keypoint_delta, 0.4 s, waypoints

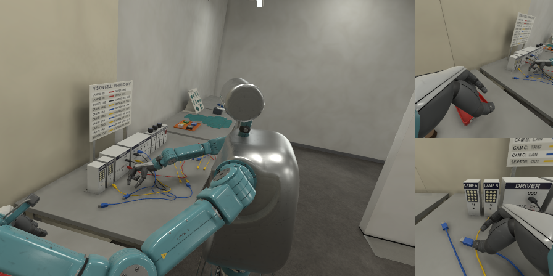R -276 638 1073, -29 74 -60, -90 0 43, 16, tips 15 25 124, 15 68 125, 6 44 75. L -360 462 508, 36 74 56, 84 0 -54, 16, tips 15 -25 124, 16 -68 125, 7 -43 74. Base. Camera 694, 5 31 95, 99 -14 0

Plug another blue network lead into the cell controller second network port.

R488524471505499498497499501t501500500i500500500m500500500 L500500500503500499496500503t500500500i500500500m500500500 B500500500
